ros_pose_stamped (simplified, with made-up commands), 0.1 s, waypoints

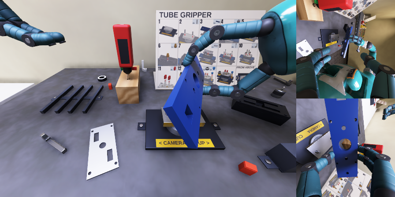R 375 -98 150, 31 75 -58, 28 51 81, 51, tips 0 -34 145, 12 34 147, -12 35 146. L 379 134 255, -1 -88 -47, 0 -47 88, 75, tips 0 47 145, 12 -46 146, -12 -46 146. Base. Head 0 38. Camera 195 0 233, 79 0 -61, 0 -100 0
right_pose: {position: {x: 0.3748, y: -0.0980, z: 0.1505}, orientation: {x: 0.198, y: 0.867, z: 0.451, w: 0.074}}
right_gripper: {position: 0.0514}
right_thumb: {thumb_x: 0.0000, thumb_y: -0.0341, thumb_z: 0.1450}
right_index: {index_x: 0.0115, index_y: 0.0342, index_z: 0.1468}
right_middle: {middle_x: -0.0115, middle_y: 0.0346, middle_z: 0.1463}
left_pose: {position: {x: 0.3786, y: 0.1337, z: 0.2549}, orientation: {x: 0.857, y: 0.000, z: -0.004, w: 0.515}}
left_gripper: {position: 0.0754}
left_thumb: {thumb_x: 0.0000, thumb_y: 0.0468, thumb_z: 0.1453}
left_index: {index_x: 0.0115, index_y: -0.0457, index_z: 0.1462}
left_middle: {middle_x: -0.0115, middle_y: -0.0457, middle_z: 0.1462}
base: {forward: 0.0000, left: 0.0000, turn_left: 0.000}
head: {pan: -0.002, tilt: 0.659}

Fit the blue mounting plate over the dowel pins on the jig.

right_pose: {position: {x: 0.3834, y: -0.0842, z: 0.1545}, orientation: {x: 0.152, y: 0.848, z: 0.503, w: 0.067}}
right_gripper: {position: 0.0370}
right_thumb: {thumb_x: 0.0000, thumb_y: -0.0015, thumb_z: 0.1333}
right_index: {index_x: 0.0115, index_y: 0.0074, index_z: 0.1395}
right_middle: {middle_x: -0.0115, middle_y: 0.0078, middle_z: 0.1393}
left_pose: {position: {x: 0.3796, y: 0.1142, z: 0.2320}, orientation: {x: 0.824, y: 0.000, z: -0.005, w: 0.566}}
left_gripper: {position: 0.0756}
left_thumb: {thumb_x: 0.0000, thumb_y: 0.0473, thumb_z: 0.1449}
left_index: {index_x: 0.0115, index_y: -0.0458, index_z: 0.1462}
left_middle: {middle_x: -0.0115, middle_y: -0.0458, middle_z: 0.1462}
base: {forward: -0.0002, left: -0.0003, turn_left: 0.001}
head: {pan: -0.005, tilt: 0.653}
